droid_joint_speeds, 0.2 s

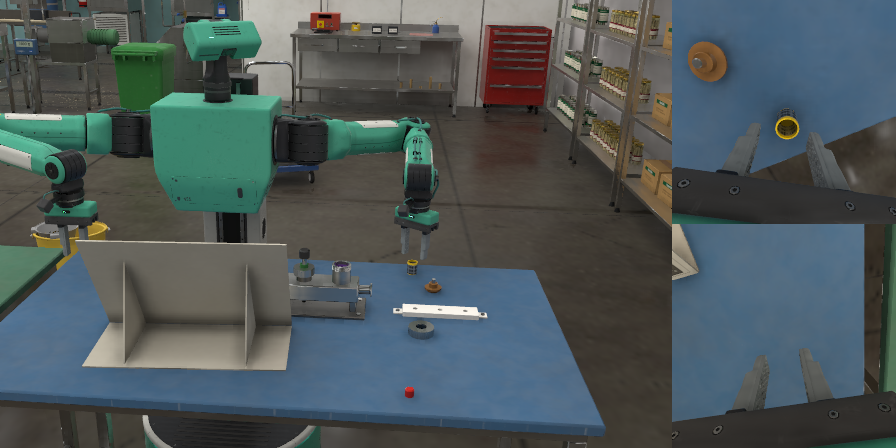R joints 104 65 -105 132 -87 84 -114, 422 -271 971, 0 1 -100, 0 -100 -1, 33. L joints 97 136 -105 137 80 -86 -34, 169 550 904, 1 0 -100, -58 -81 0, 50. Torso joints 614. Base. Camera 1963 463 1634, -94 -7 -34, -8 100 2

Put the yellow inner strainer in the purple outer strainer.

[0.00, 0.00, 0.00, 0.01, 0.00, 0.00, 0.00, 0.70, 0.00, 0.01, 0.00, 0.00, 0.00, 0.01, -0.02, 0.55, 0.000, 0.000, 0.000, 0.00]
